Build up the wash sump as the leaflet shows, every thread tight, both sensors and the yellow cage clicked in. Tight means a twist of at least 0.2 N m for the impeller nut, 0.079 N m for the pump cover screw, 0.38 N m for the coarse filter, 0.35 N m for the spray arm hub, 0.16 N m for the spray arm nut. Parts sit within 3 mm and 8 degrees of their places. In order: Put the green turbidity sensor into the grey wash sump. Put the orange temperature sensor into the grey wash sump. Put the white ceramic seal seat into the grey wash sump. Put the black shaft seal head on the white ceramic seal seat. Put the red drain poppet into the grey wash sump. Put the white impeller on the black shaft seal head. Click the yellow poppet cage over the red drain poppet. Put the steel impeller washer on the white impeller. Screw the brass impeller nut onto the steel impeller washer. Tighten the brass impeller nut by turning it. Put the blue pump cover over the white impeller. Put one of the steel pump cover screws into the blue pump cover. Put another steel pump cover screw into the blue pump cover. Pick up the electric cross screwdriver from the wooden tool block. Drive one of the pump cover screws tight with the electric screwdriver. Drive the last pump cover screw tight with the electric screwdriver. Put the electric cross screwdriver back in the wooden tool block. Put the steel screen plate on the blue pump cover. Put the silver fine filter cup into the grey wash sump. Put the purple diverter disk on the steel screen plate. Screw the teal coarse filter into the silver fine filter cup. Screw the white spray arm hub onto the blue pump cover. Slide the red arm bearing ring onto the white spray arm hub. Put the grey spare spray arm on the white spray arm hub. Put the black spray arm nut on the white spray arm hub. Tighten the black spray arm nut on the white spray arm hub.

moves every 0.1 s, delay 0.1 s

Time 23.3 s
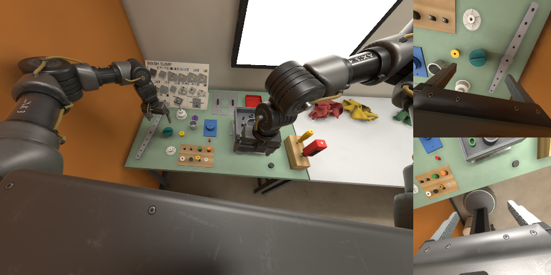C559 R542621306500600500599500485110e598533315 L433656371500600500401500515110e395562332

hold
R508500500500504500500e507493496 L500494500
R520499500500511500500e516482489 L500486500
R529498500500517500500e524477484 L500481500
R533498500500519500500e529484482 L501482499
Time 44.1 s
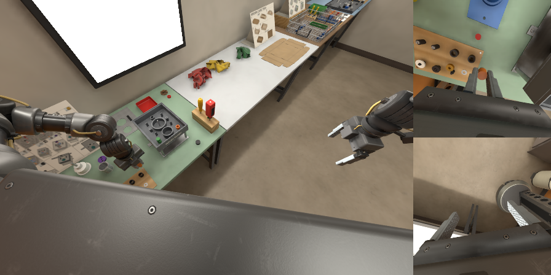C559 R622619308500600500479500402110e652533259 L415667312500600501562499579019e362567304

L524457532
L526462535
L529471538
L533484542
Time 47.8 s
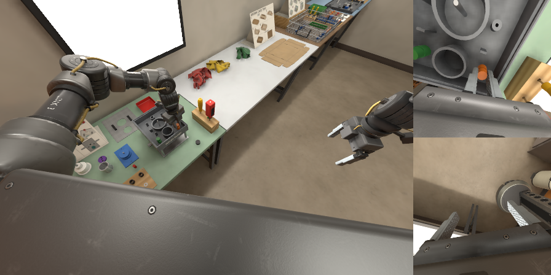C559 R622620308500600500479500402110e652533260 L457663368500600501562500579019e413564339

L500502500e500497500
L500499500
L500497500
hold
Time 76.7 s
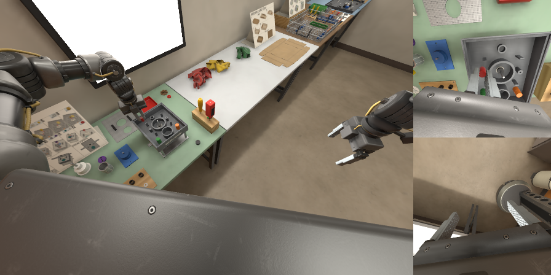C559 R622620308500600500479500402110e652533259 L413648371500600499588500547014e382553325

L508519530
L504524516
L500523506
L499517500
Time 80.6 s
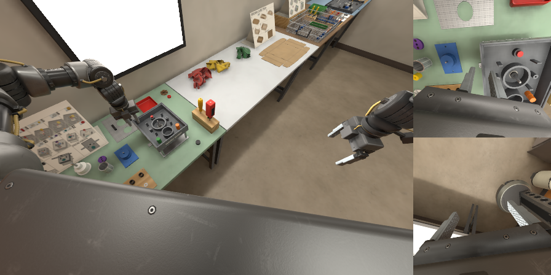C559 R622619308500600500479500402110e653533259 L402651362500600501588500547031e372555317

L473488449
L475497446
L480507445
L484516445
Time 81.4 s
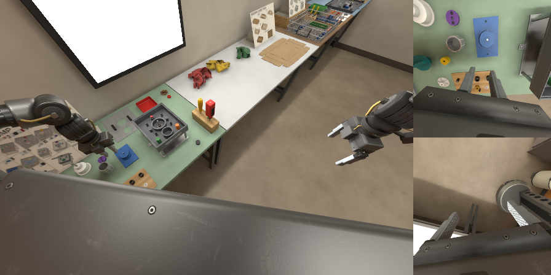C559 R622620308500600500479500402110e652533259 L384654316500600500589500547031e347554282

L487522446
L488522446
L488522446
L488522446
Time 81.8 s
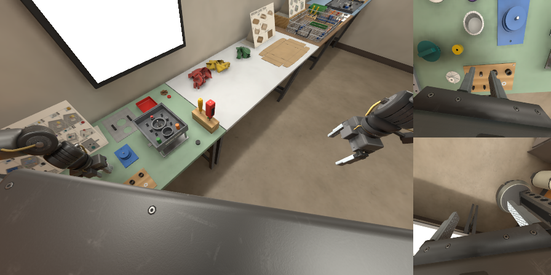C559 R622619308500600500479500402110e652533259 L380663297500600500589500547031e343555266

L488522446
L488522446
L487522447e498494491
L488521450e500497502
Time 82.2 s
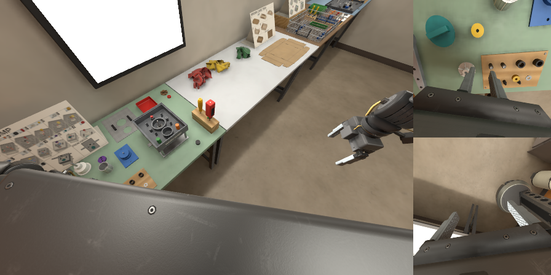C559 R622620308500600500479500402110e652533259 L374673272500600500588500547031e341552256

L490521461
L495522479
L499519493
L500512499
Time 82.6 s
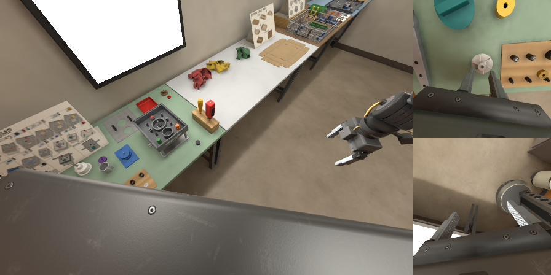C559 R622620308500600500479500402110e652534260 L371683259500600500589500546031e342555259

L500505500
hold
hold
hold
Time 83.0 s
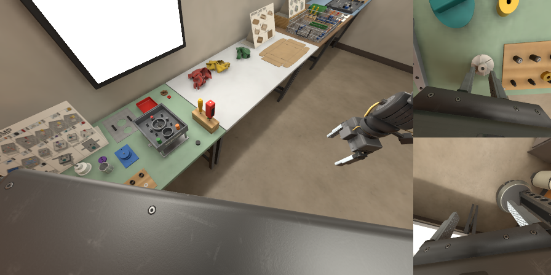C559 R622620308500600500479500402110e652534260 L371685259500600500589500547031e342558262

hold
hold
L500507502
L499514503
L499516502
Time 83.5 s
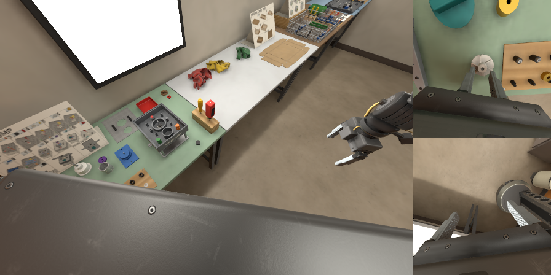C559 R622620308500600500479500402110e652533260 L371686259500600500588500547031e342559262

L500513501
L501508500
hold
hold
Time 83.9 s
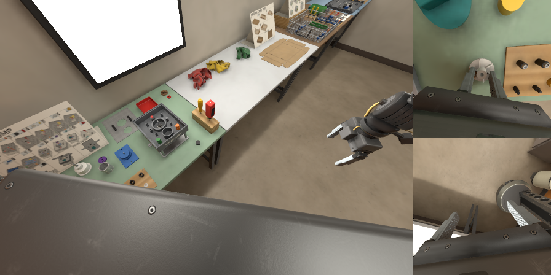C559 R622620308500600500479500402110e652533259 L371691259500600500588500547031e344564266

hold
L500500500500500500468
hold
hold
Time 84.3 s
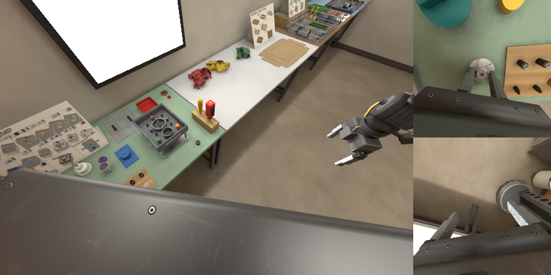C559 R622620308500600500479500402110e652534260 L371691259500600500588500547031e344564267

hold
hold
hold
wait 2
L502488504
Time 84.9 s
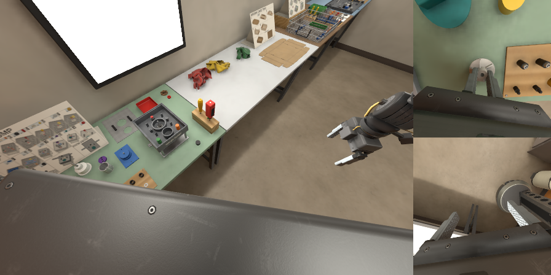C559 R622620308500600500479500402110e652534260 L371691259500600500588500547020e344564267

L505476510
L511469521
L516467531
L519466537
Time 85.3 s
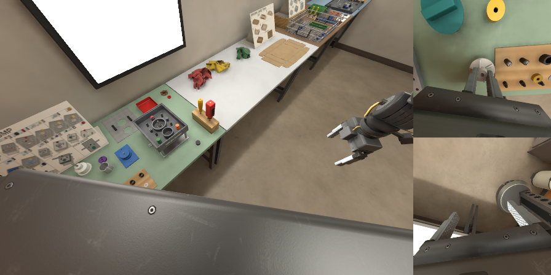C559 R622620308500600500479500402110e652533260 L374682266500600500588500547020e342557262

L520466539
L521465539
L520466538
L520465539
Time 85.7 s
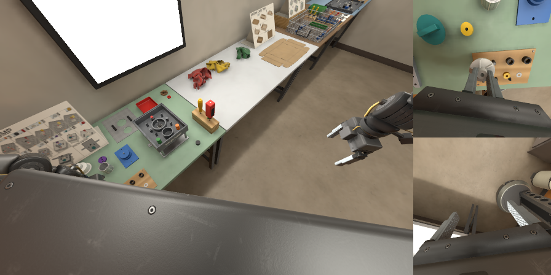C559 R622620308500600500479500402110e652533259 L382668281500600500588500547020e342553260

L520466540
L521470541
L523476544
L525484547
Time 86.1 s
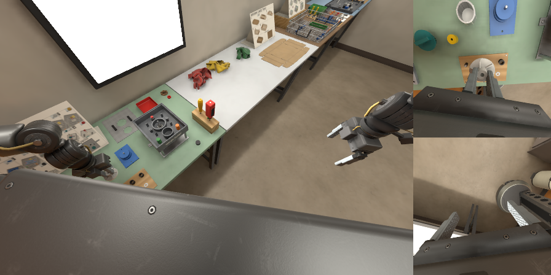C559 R622620308500600500479500402110e652533260 L390654297500600501588500547020e343555269

L526489548
L526493549
L526495549
L526497549
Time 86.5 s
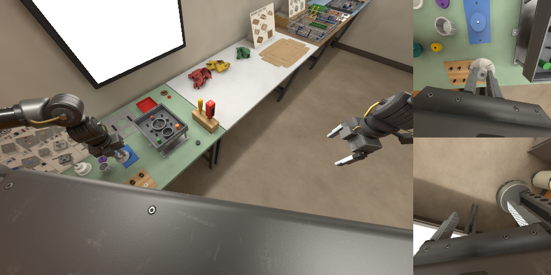C559 R622620308500600500479500402110e652533259 L401650317500600500588500547020e350559287

L526497549e529494546
L526497549500500500500e531488545
L526496549e532487541
L526496548e534489538
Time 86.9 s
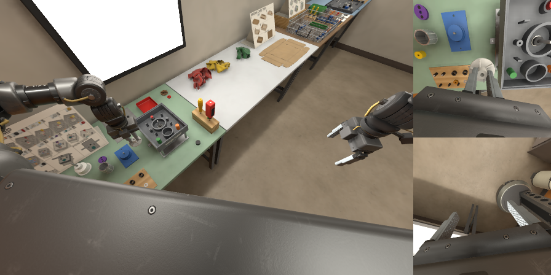C559 R622620308500600500479500402110e652533259 L410649335500600500588500547020e362558306

L525496549
L525496549
L525496549
L524497546
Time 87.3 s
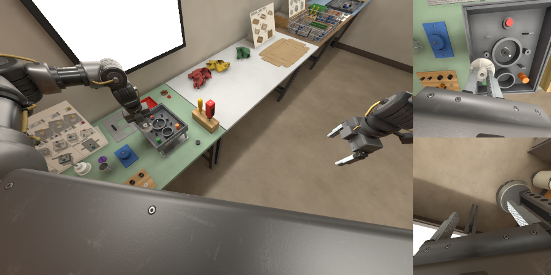C559 R622620308500600500479500402110e652533259 L422647357500600499588500547020e377555321

L522500541e538496524
L514508526e528497517
L506515512e516502509
L500515501
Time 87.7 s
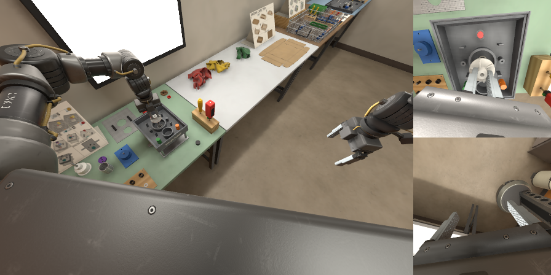C559 R621620308500600500479500402110e652533259 L429649371500600499588501547020e391554331

L499509499
hold
L500501500
hold
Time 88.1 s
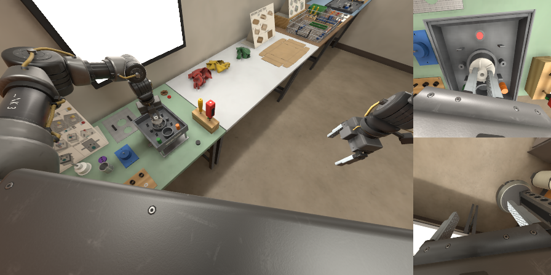C559 R622620308500600500479500402110e653533260 L430652372500600500588500547020e393556331

hold
hold
hold
hold
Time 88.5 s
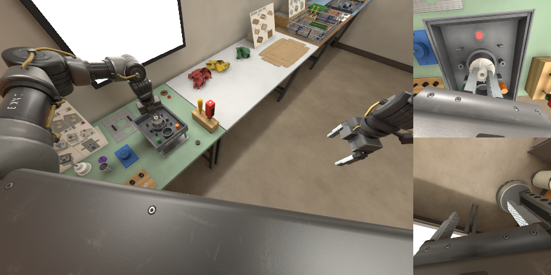C559 R621620308500600500479500402110e652533259 L429652372500600500588500547020e393556331

L499502499
L499503499
L500504499
L500505500
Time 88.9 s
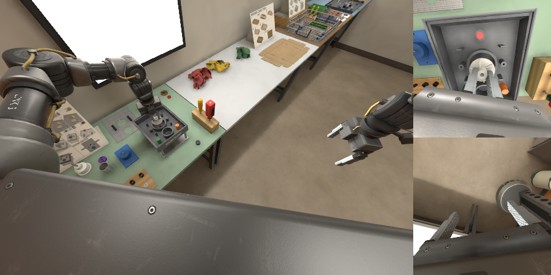C559 R622620308500600500479500402110e652533259 L429653371500600500588500547020e393556331

L500506500
L500505500
hold
hold
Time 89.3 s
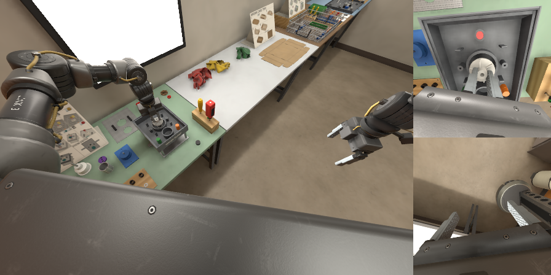C559 R622620308500600500479500402110e652533259 L429655371500600500588500547020e393558331

hold
L499508500
L499516500
L500520500
L500517500
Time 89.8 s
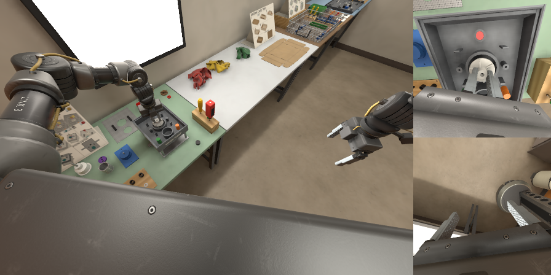C559 R622620308500600500479500402110e652533260 L429659372500600500588500547020e394560332

L500511500
L500504499
hold
hold
